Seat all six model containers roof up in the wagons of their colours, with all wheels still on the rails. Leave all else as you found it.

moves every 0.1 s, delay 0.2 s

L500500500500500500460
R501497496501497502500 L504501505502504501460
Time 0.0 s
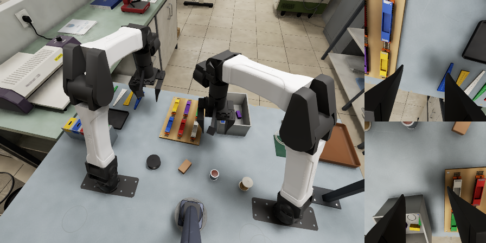C553 R524631338499600499401500514075 L462631379501600500401501516075

R501492490502492505500 L511503512505510503460
R505487477505486508500 L522505520510519505500
R511481462507479511500 L537507529515529507500
R519475448512472514500 L554507537521539509500
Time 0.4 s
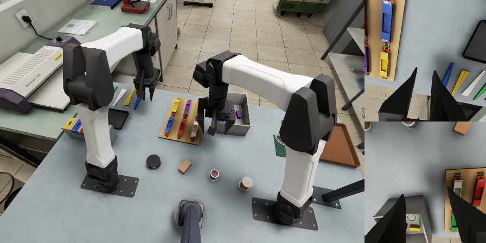C553 R524632338499600499401500512075 L462631379501600500402501518029

R527473436517465514500 L569507542525547510500
R533477433521462514500 L581505542527552510500
R536484434523463513500 L590503539529554509500
R533491443524466512500 L594501534529554508500
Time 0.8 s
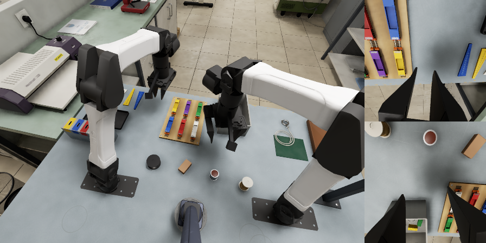C553 R531625321489599508401490488075 L478632385497599517414489551029

R528498454523471511500 L596499528529552507500
R522503466520477509500 L598496522528550507500
R517505478516483507500 L600493516527547505500
R511506488512489505500 L602492508527545504500
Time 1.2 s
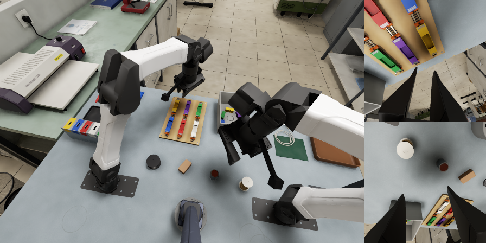C553 R541622305474594521410484459075 L503633390505593537446471579029

R506505496508493503500 L602493499526542502500
L597495492524538501500
L591496489523534500500
L585497490521530499500
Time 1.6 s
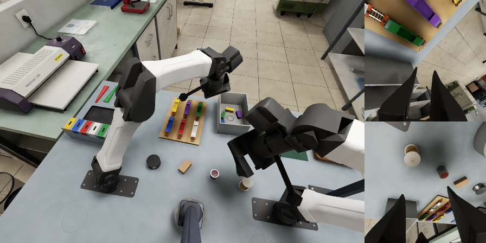C553 R544622301468591526415484451075 L528632388520584550479454586029

L580496492520527497500
L571496493518523497500
L561497494516519496500
L549498496513515497500
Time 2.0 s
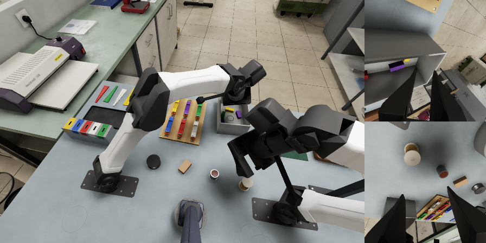C553 R543622301467591526415484450075 L549632383534576554500442581029

L537499497511510497500
L526500499508507498500
hold
L510499503504502499500
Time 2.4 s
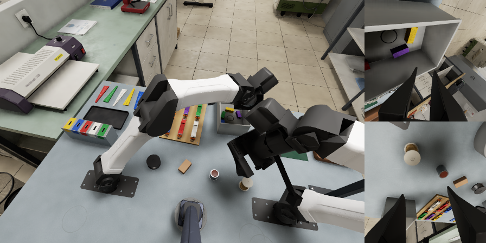C553 R543622301467591527415484450075 L559631380543571556509435576029

L504498503502500499500
L502498503
L501498503
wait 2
L499510502495504502500
L497522502488509505500
L492534504479515506500
L487544507471520506500
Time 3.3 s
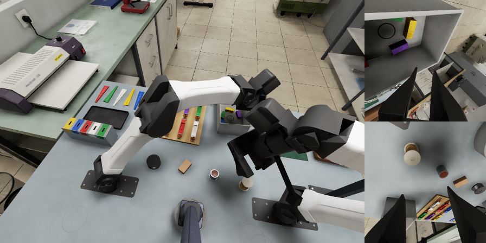C553 R543622301467591527415484450075 L560631381544570556509434575029

L482553511466521506500
L480559509465520505500
L484558502470516506500
L491553492476513506500
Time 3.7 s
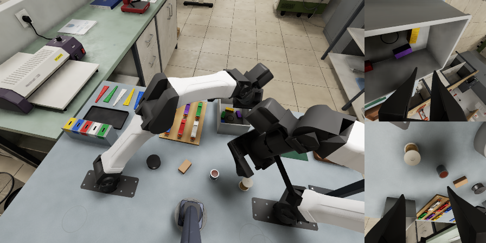C553 R543623301467591527415484450075 L558637385548579537520449584029

L498543485
L503533481489508504500
L505522484
hold
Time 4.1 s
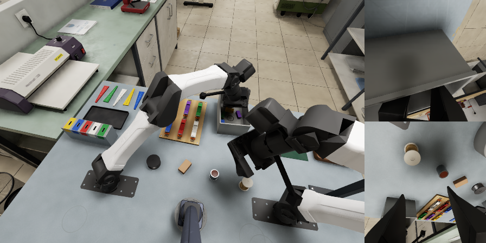C553 R543623301467591527415484450075 L554649387548586518528466590029

L502518488495503503500
L502514490496502503500
L501514490496502503500
hold
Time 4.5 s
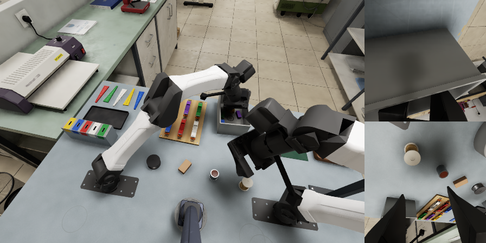C553 R543623301467591527415484450075 L555649387549586516530467590029

L500514491
hold
L500514491
L501516490
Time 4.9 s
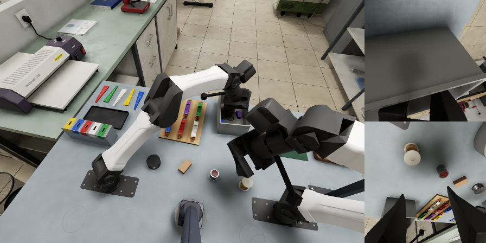C553 R543623301467591527415484450075 L556649386549586515530467590029

L501519488495502503500
L501522486494502504500
L501524484493502504500
hold
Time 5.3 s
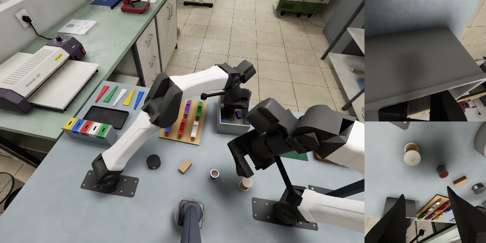C553 R543623301467591527415484450075 L556649386549586515530467590029

hold
L499520487494501504500
L499516489495501503500
L499515490
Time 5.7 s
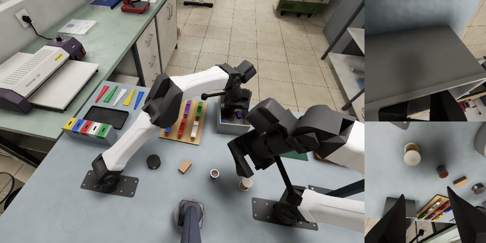C553 R543623301467591526415484450075 L556649386549586515530467589028

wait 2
L499519487
L499522486494502504500
L500525484493502504500
L500527483492502505500
hold
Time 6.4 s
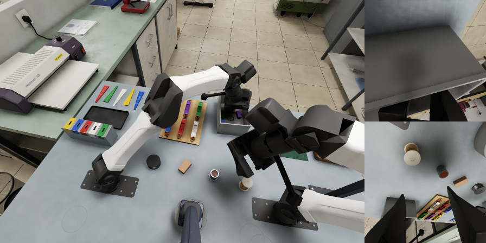C553 R543623301467591526415484450075 L556649386549586515530467589029

L499526485493501505500
L498522487494501504500
L497519490495501503500
L497518491
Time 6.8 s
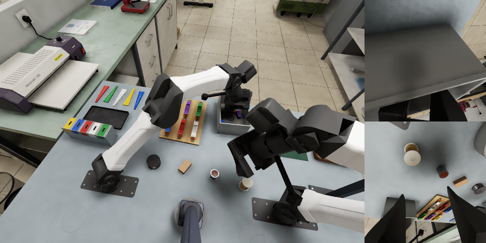C553 R543623301467591526415484450075 L557649386549586515530467589028

hold
hold
L497523488494501504500
L496527486493501505500
L495531483492501506500
L494533482491501507500
L494534482
L494532482
L495526485493501505500
L496520488495501504500
L496519488
hold
L496519488
hold
hold
L495524486494501505500
L495529484493501506500
L494532482492501506500
L493534480491501507500
L493535480
L493533480
L494527483493501506500
L495522486494501505500
L496520487495501504500
hold
hold
L495526485493501505500
L495531482492501506500
L494534480491501507500
L494536478
L493537478
L493535479
L494529482492501506500
L495523486494501505500
L495521486
hold
hold
L494527484493501506500
L493532481492501507500
L492535479491502507500
L492537477490502508500
hold
L492536478
L494529482492501507500
L495522485494501505500
L495520486
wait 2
L494526484493501506500
L492531482491502507500
L492535479490502508500
L491537478
L491537477
L492536478
L493529482492501507500
L494523486493501506500
L494522486494501505500
hold
L494522486
hold
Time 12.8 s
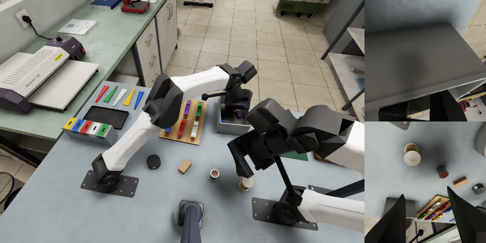C553 R544623301467591526415484450075 L557649385549586514531467589028

L494523486
L493527484492501506500
L492532482491502507500
L491535479490502508500
L490537477
L490538477489502509500
L491537478490502508500
L492530481491501507500
L494524485493501506500
L494522486
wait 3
L495523487494501505500
hold
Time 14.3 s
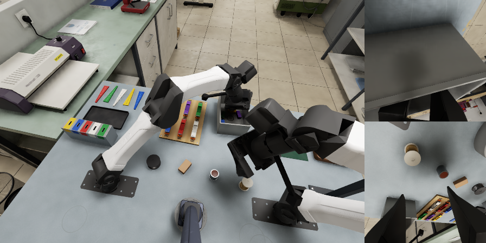C553 R544623301467591526415484450075 L557649385549586514531468590029

hold
L495528488494501505500
L494534486493501506500
L494537484492501507500
L493540482
L493540481491501508500
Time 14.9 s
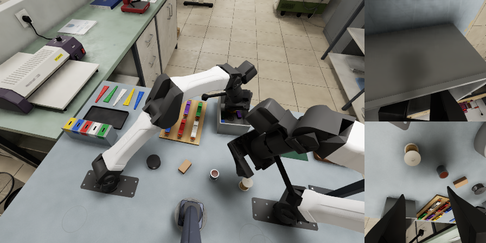C553 R544623301467591526415484450075 L556649384549586513531468590028

L493539482492501507500
L495533485493501506500
L496526488495500505500
L496525489
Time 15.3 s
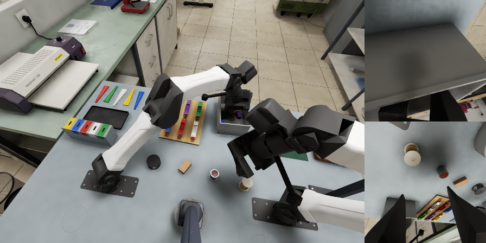C553 R544623301467591526415484450075 L556649384549586513531469590028

hold
L496525489495500504500
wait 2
L498515491497500503500
L499507493498500502496
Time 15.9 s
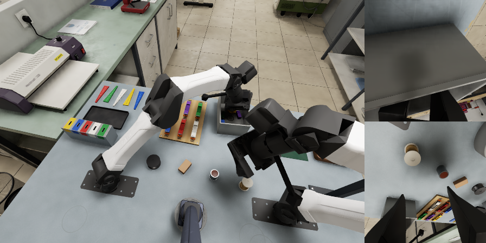C553 R544623301467591526415484450075 L556649384549586513531468590028

L500505494
L500505493498501501496
hold
L500505494498500501496
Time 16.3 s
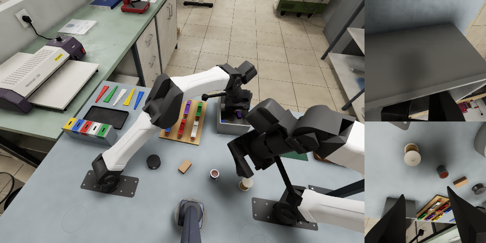C553 R544623301467591526415484450075 L556649384549586514531468590021

hold
L499505494498500501496
hold
L499505494498500501497
